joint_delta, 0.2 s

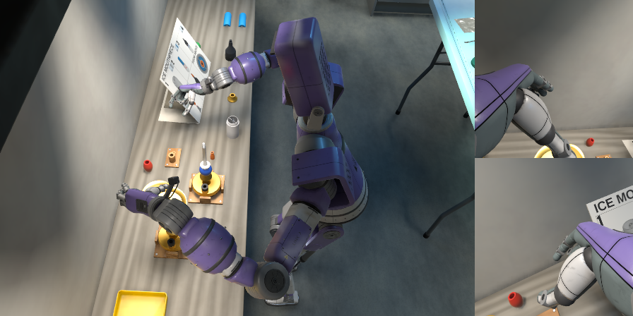R joints 27 72 -28 109 37 -28 100, 519 -308 221, 44 63 -64, 82 -57 0, 37, tips 15 11 124, 15 82 125, 7 44 74, -10 40 66. L joints 79 66 -37 101 97 -63 51, 518 230 475, 7 -76 -64, -100 -9 0, 96, tips 15 12 123, 21 -106 124, 4 -106 125, -13 -107 122. Torso joints 512. Base. Camera 239 878 1522, 2 -59 -81, -100 -5 2

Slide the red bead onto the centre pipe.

R513480492493492482491501t500500500i500501500m500500500r500500500 L500499500499500500500500 B500500500
